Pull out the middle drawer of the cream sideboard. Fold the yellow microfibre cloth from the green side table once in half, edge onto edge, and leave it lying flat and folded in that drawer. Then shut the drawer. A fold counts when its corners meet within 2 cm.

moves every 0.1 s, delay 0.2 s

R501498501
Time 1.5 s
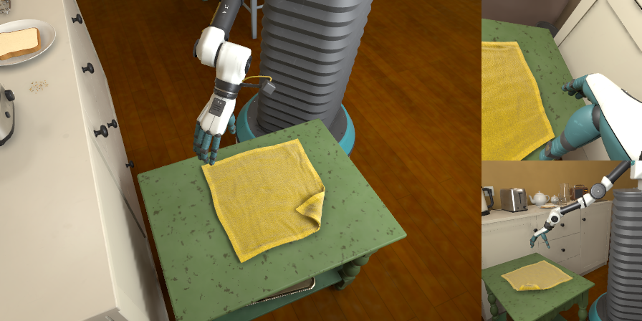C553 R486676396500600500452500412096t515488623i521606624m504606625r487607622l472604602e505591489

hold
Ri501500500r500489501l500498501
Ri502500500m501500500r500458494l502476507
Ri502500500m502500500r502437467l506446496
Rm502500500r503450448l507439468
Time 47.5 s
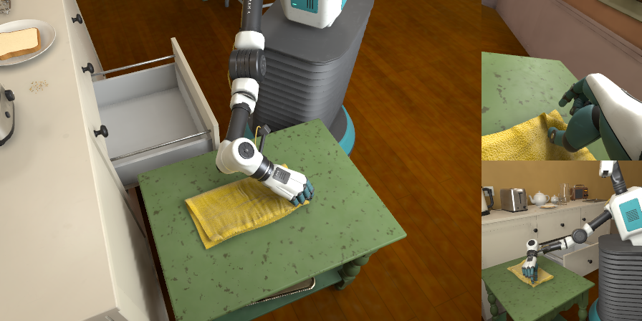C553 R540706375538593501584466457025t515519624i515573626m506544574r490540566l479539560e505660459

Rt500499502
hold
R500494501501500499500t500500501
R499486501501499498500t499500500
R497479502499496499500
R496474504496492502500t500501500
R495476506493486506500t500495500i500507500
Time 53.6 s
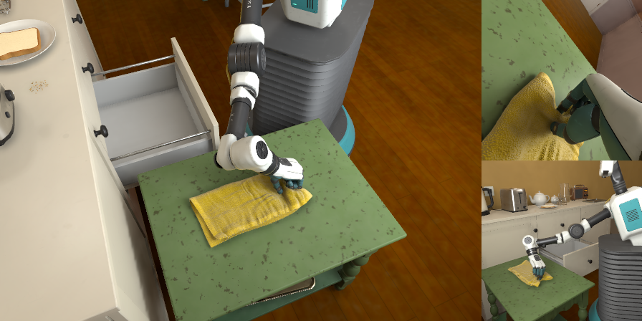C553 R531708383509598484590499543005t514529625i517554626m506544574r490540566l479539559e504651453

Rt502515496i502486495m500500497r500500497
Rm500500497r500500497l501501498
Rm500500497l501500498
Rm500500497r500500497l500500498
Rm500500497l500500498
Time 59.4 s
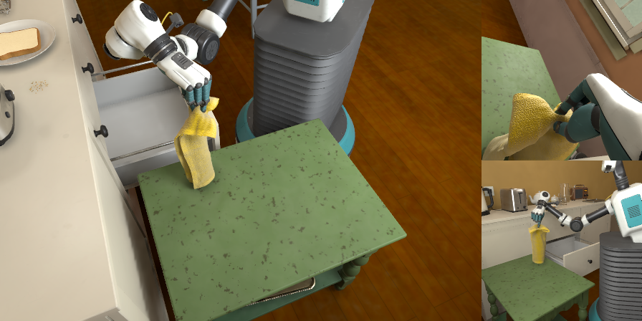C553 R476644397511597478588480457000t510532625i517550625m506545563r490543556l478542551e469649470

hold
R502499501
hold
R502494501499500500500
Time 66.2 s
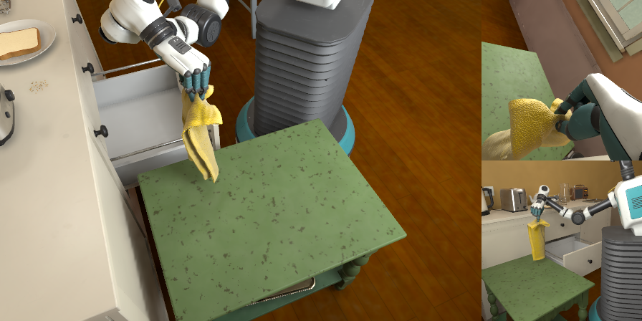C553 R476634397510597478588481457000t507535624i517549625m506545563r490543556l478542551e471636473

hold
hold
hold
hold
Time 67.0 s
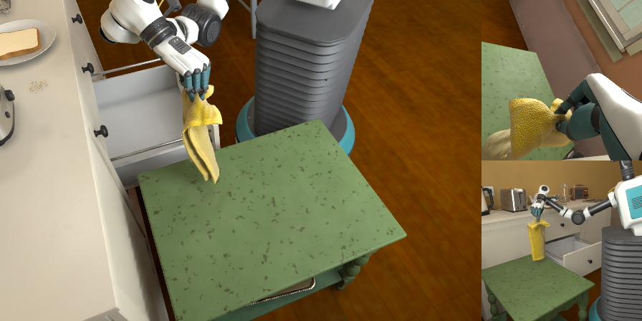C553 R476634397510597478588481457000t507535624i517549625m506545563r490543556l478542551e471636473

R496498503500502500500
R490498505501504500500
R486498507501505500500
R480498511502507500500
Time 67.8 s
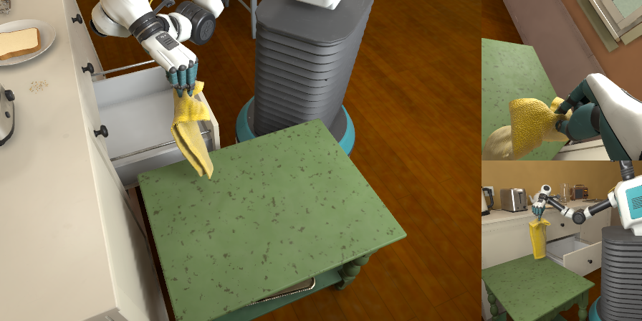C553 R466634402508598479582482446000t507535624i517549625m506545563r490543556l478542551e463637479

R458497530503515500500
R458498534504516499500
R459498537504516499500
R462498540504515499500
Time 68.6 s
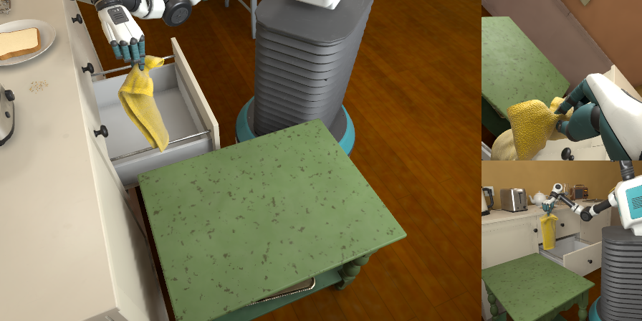C553 R433634428504599487555487417000t506535624i517548625m506545563r490543556l478542551e444635508

R472506550508513498500i502488495
R473509551509513498500
R474512550510513498500
R475515550512513498500
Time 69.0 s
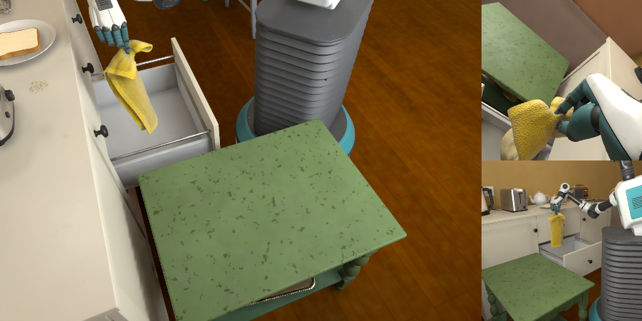C553 R421636448505600496539494408000t506535624i518548625m506545563r490543556l478542551e438631528

R476518549512513498500
R477521548512512498500
R478523548513512498500
R479525545513512498500
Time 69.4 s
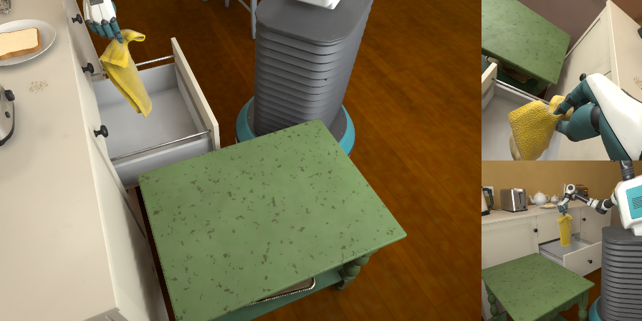C553 R411643467509599509522507403000t506535624i519547624m506545563r490543556l478542551e437624547

R480526543512512498500
R481528541511512499500
R482528540510511499500
R483528537509510500500
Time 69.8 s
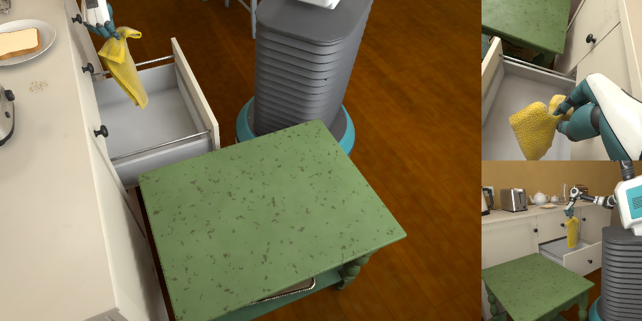C553 R403654485515596523507522403000t506535624i519547624m506545563r490543556l478542551e437616558

R484528535508510500500
R485528533507510501500
R485528532506510501500
R486526530505510502500
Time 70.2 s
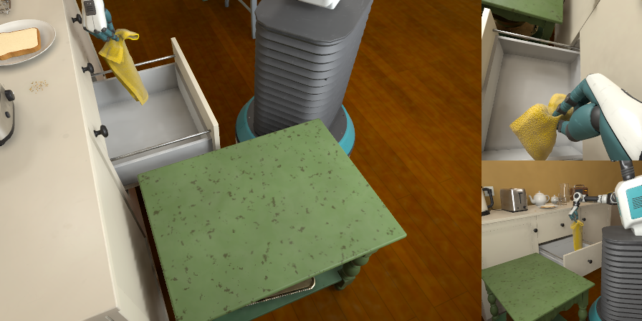C553 R396665499519593532494534406000t506535624i519547624m506545563r490543556l478542551e438610564

R487524528504510502500
R488520525503509502500
R490516521502507502500
R493512517502506502500
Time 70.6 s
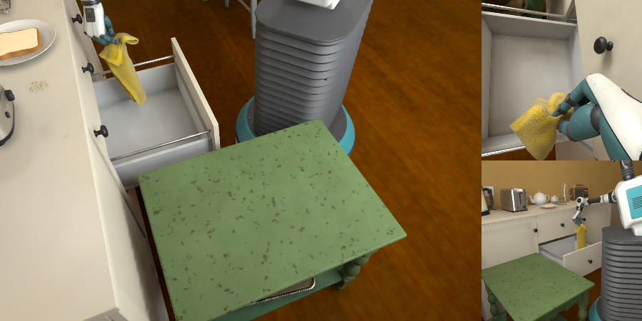C553 R390676510522591535481539410000t505536624i519546624m506545563r490543556l478542551e439608566

R495509513501505502500
R497505510501504502500
R498502507
hold
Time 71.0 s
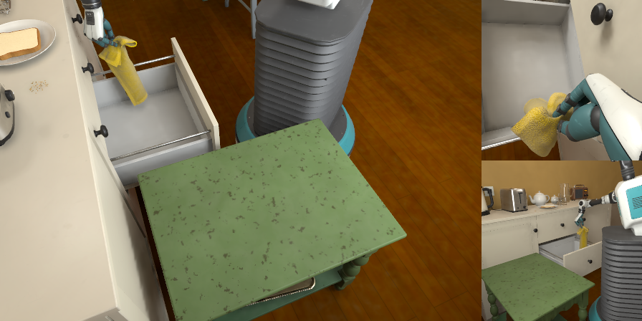C553 R386682516523591535473540413000t505536624i519546624m506545563r490543556l478542551e439609567

hold
hold
hold
hold
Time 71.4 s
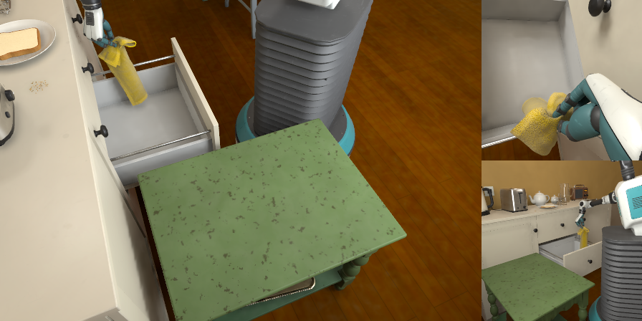C553 R385682517523591535472541413000t505536624i519546624m506545563r490543556l478542551e439609567

R504497501
R505496501
hold
hold
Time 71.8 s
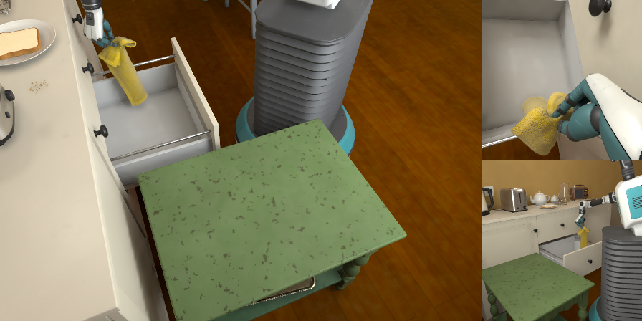C553 R385682517523591535472541413000t505536624i519546624m506545563r490543556l478542551e439607567

hold
hold
hold
hold
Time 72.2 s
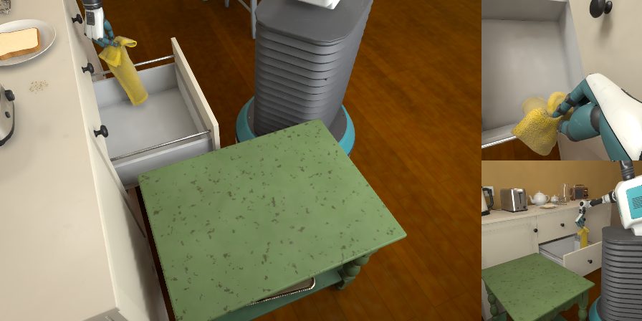C553 R386682517523591535472541413000t505536624i519546624m506545563r490543556l478542551e439607567

hold
hold
hold
hold
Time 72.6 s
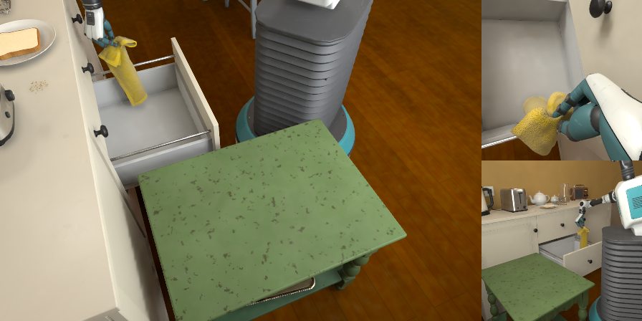C553 R386682517523591535472541413000t505536624i519546624m506545563r490543556l478542551e439607567

hold
hold
hold
hold
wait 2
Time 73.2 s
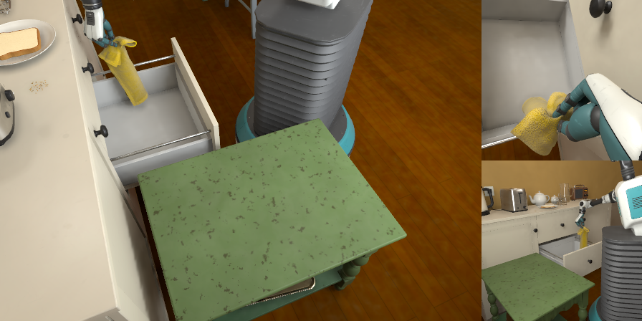C553 R386682517523591535472541413000t505536624i519546624m506545563r490543556l478542551e439607567

hold
R503498502500501500500
R502498502499502500500
R502498502499504500500
R502498501499505499500
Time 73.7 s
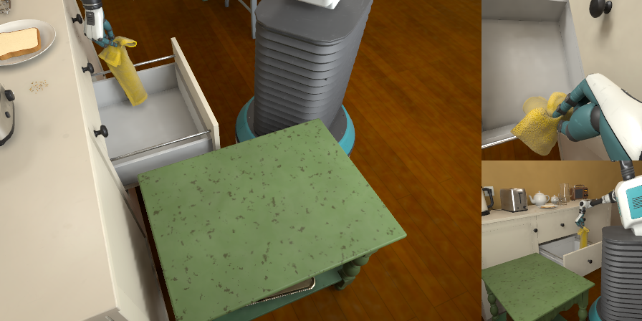C553 R386682517523591535471541413000t505536624i519546624m506545563r490543556l478542551e439607567

R502498501500508499500
R502499501499510498500
R501498501500512498500
R501499501499513498500
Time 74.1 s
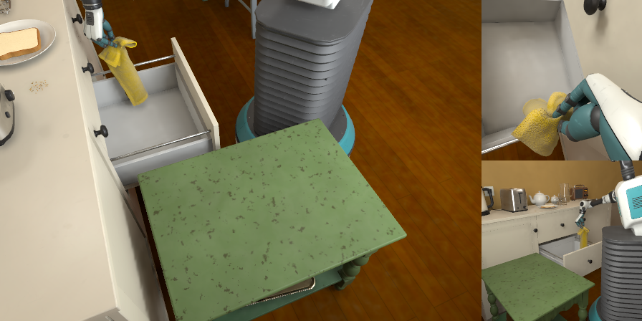C553 R385683517527591532465540416000t505536624i519546624m506545563r490543556l478542551e439607567

R501499501499514498500
R501498502500514498500t511514497
R501497502500513499500
R502497502500511499500
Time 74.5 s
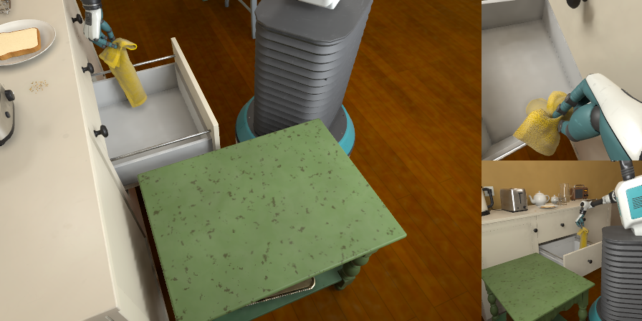C553 R385683516535590526452541422000t505536623i519546624m506545563r490543556l478542551e439607567

R502497501500508499500e498488499
R503497500500506499500i501489495e498490498
R503497501500504500500e498491498
R503497501500503500500
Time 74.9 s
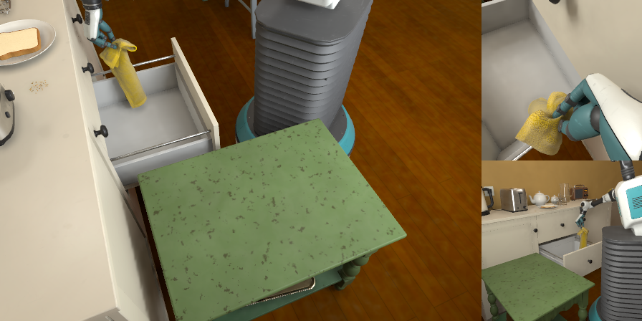C553 R385683516540589521443542430000t505537624i519547624m506545563r490543556l478542551e438602566

hold
hold
hold
hold
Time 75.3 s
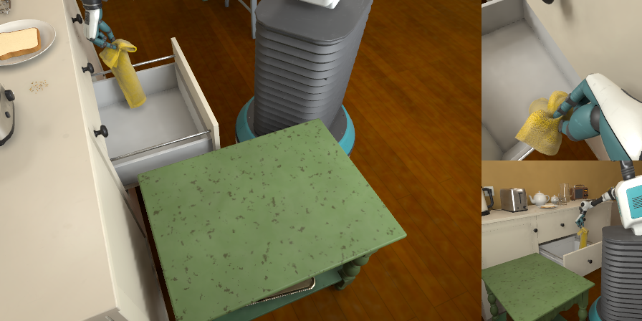C553 R385684516541589519440542432000t504537623i518547624m506545563r490543556l478542551e438600566

hold
hold
hold
hold
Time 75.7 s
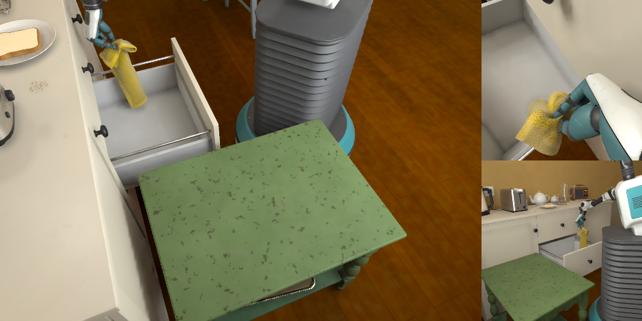C553 R385684516541589519440542432000t504537623i518547624m506545563r490543556l478542551e438600566

hold
hold
hold
hold
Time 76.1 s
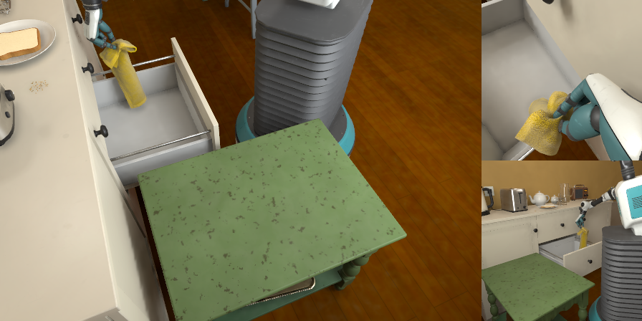C553 R385684516541589519440542432000t504537623i518547624m506545563r490543556l478542551e438600566

hold
hold
hold
hold
hold
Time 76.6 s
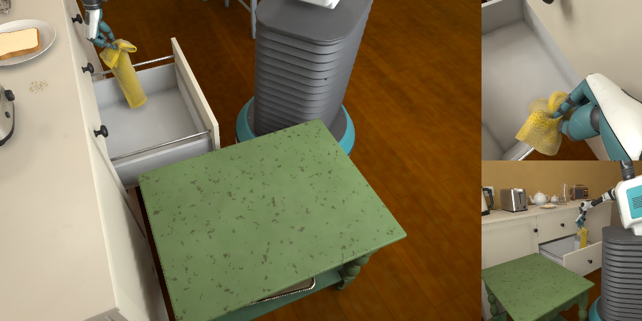C553 R385684516541589519440542432000t504537623i518547624m506545563r490543556l478542551e438600566

hold
hold
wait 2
R504497502501499500500
R506497502502498500500e501506502
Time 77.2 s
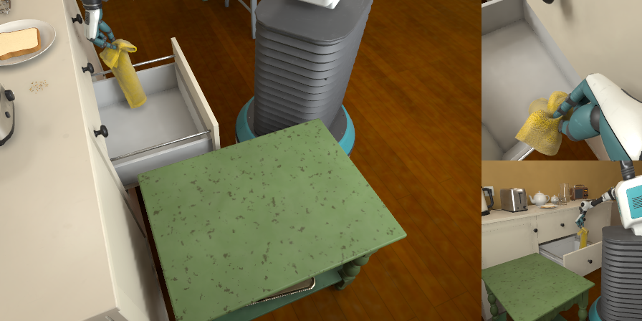C553 R385684516541589519440542432000t504537623i518547624m506545563r490543556l478542551e438600566

R507498502503497501500e503513504
R508499502504497501500e504519505
R506498502506496502500e503518503
R505498501506497502500e503520501
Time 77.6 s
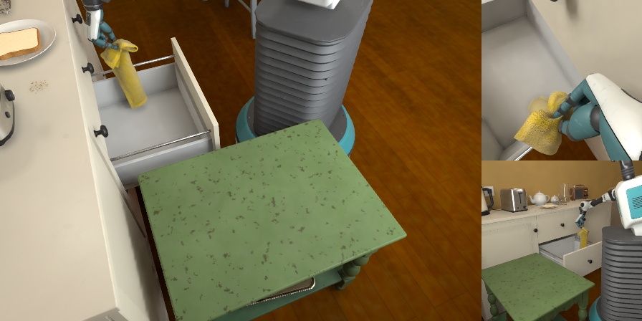C553 R386684516540589524442544431000t504536623i518547624m506545563r490543556l478542551e438603567

R503498499506498503500
R502498498506498503500
R500498498505499503500
R500498499504499503500
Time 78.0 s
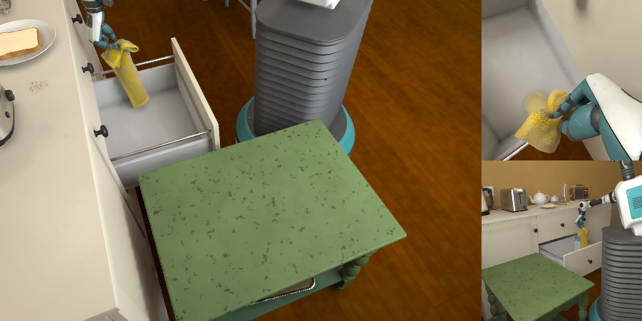C553 R386684516536588532443548433000t504536624i518546624m506545563r490543556l478542551e439609567

R500497500
R502497500501500501500
hold
hold
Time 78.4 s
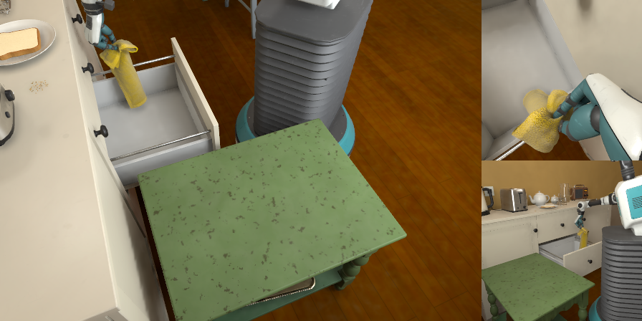C553 R385684516533587536443549434000t504536624i518546624m506545563r490543556l478542551e439612566

hold
hold
hold
hold
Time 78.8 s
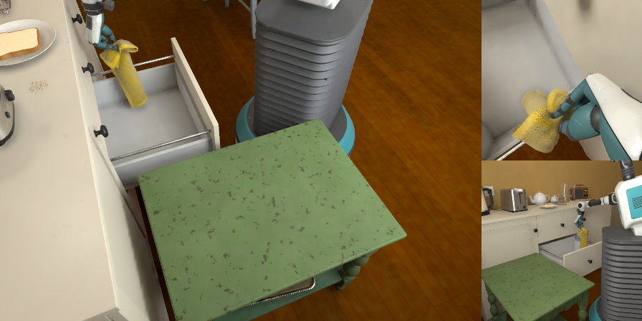C553 R386684515533587536442549435000t504536624i518546624m506545563r490543556l478542551e439612566

hold
hold
hold
hold
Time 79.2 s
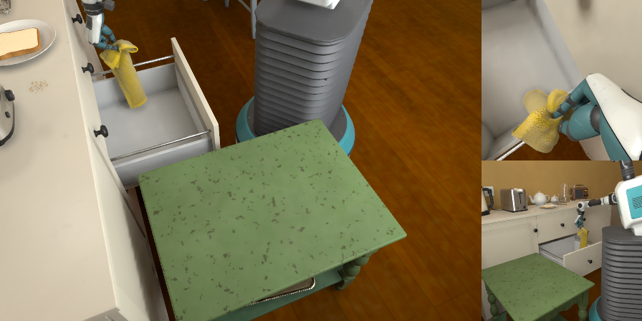C553 R386684515533587536442549434000t504536624i518546624m506545563r490543556l478542551e439612566

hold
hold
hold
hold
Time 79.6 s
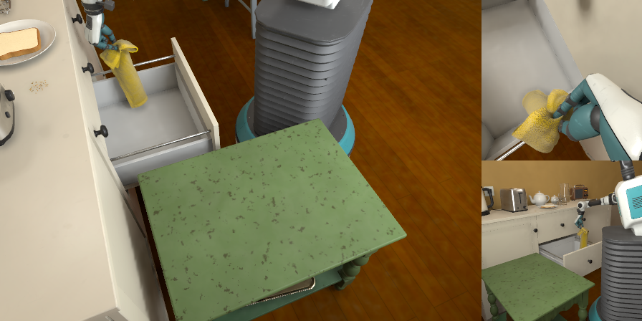C553 R386684515533587536442549434000t504536624i518546624m506545563r490543556l478542551e439612566

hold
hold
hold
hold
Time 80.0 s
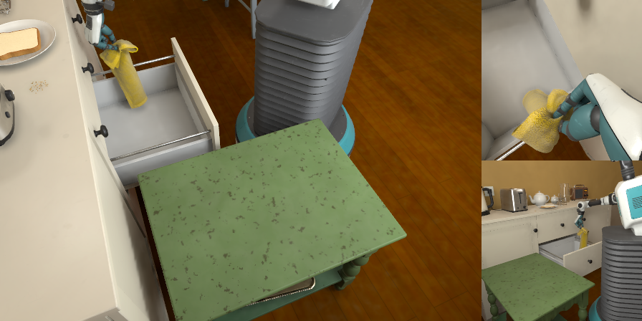C553 R386684515533587536442549434000t504536624i518546624m506545563r490543556l478542551e439612566

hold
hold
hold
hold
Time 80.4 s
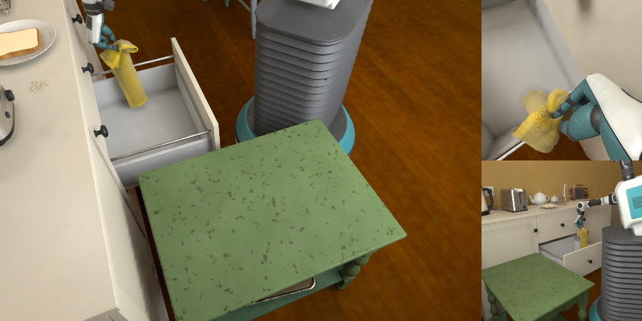C553 R386684515533587536442549434000t504536624i518546624m506545563r490543556l478542551e439612566

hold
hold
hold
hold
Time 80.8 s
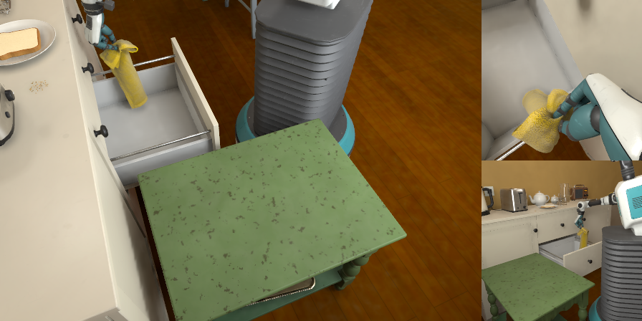C553 R386684515533587536442549434000t504536624i518546624m506545563r490543556l478542551e439612566

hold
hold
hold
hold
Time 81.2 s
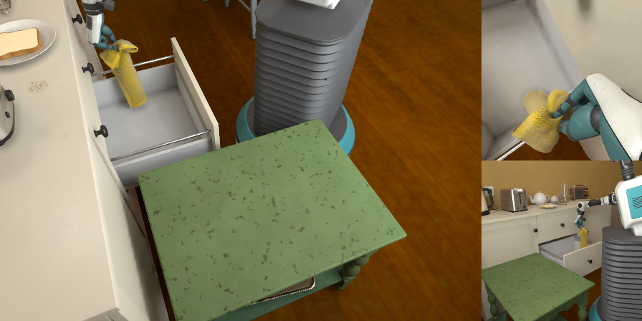C553 R386684515533587536442549434000t504536624i518546624m506545563r490543556l478542551e439612566

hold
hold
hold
R504503495497500501500
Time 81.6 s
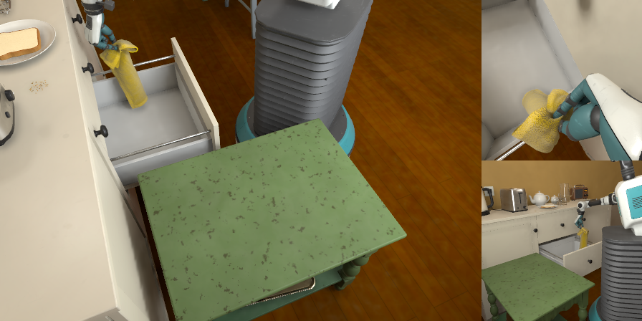C553 R386684515533587536442549434000t504536624i518546624m506545563r490543556l478542551e439612566

R506508489494499502500
R510513480491499504500
R512515474489499505500
R515516471488499505500
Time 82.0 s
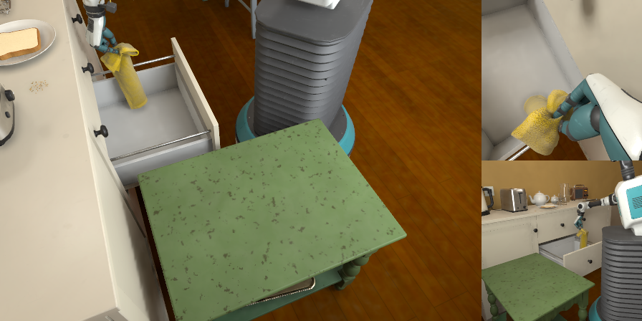C553 R387688511531590530442543431000t504536624i518547624m506545563r490543556l478542551e440613566

R517516470487499504500
R517517470488499505500
R516518470489498505500
R515520470490498506500
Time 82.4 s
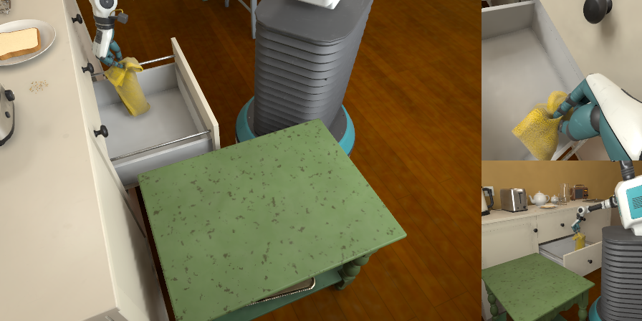C553 R392695499525595516441528424000t504536624i518547624m506545563r490543556l478542551e442619568

R515520471490498506500
R515521471491498506500
R514522471493499506500
R514523470494499505500
